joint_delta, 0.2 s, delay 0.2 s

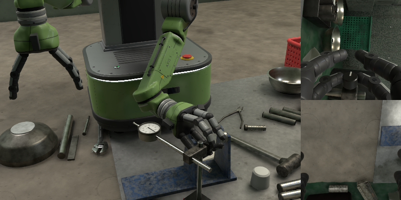R joints 20 -22 78 54 123 144 13, 446 -335 347, 0 0 -100, 0 100 0, 126, tips 18 -74 147, 18 74 147, -18 74 147, -18 -74 147. L joints -43 30 -11 33 59 78 105, 600 25 210, 91 39 -12, 11 5 99, 9, tips 19 13 147, 18 -13 146, -18 -16 144, -18 15 145. Torso joints 153. Camera 1178 -258 648, -87 20 -45, 25 97 -5

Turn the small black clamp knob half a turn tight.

R500500499500500500500500 L510385570688686434320503t500502500i500498500m500499500r500501500
